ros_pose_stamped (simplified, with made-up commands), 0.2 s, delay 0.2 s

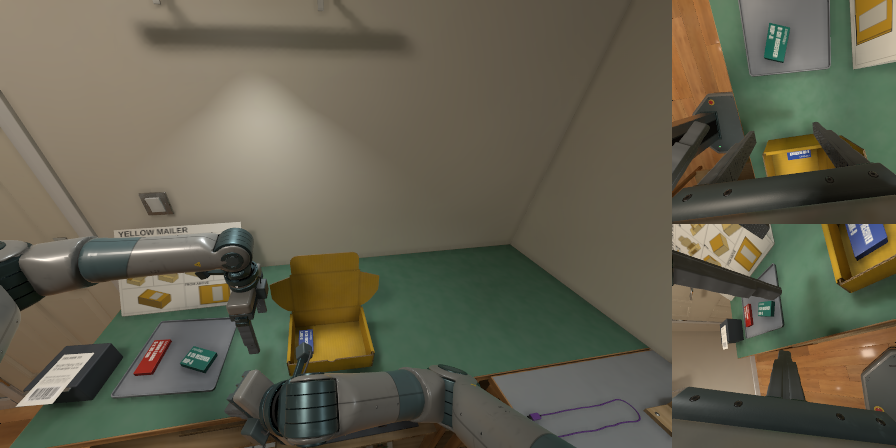R 349 206 121, 25 68 -69, -25 -65 -72, 0. L 513 195 147, 1 0 -100, 100 9 1, 105. Base. Camera 146 0 685, 85 -2 -52, -2 -100 0
right_pose: {position: {x: 0.3494, y: 0.2055, z: 0.1208}, orientation: {x: -0.904, y: 0.168, z: -0.069, w: 0.386}}
right_gripper: {position: 0.0000}
left_pose: {position: {x: 0.5131, y: 0.1952, z: 0.1468}, orientation: {x: 0.675, y: 0.738, z: 0.000, w: 0.004}}
left_gripper: {position: 0.1046}
base: {forward: 0.0000, left: 0.0000, turn_left: 0.000}

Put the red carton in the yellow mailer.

right_pose: {position: {x: 0.3495, y: 0.2056, z: 0.1208}, orientation: {x: -0.904, y: 0.169, z: -0.069, w: 0.386}}
left_pose: {position: {x: 0.5087, y: 0.3234, z: 0.1397}, orientation: {x: 0.675, y: 0.738, z: -0.003, w: 0.001}}
left_gripper: {position: 0.1091}
base: {forward: -0.0001, left: 0.0000, turn_left: 0.000}
